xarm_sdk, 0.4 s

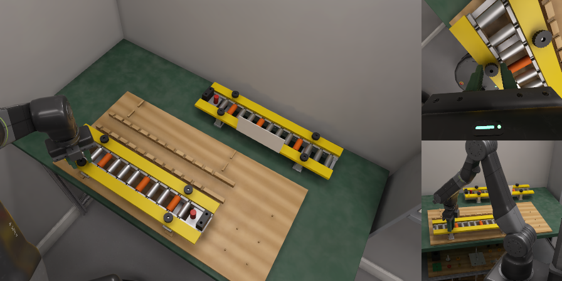R 486 -77 87, 0 0 -100, 21 -98 0, 33. Base. Camera -32 -258 905, 51 -21 -84, -28 -96 6
arm.set_servo_cartesian([485.8, -77.1, 87.0, 179.9, 0.0, 12.4])
arm.set_gripper_position(252)
base.move(0.0, 0.0, 0.0)

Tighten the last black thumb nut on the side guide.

arm.set_servo_cartesian([486.6, -77.1, 86.5, 180.0, 0.2, 38.0])
base.move(-0.1, 0.1, 0.0)
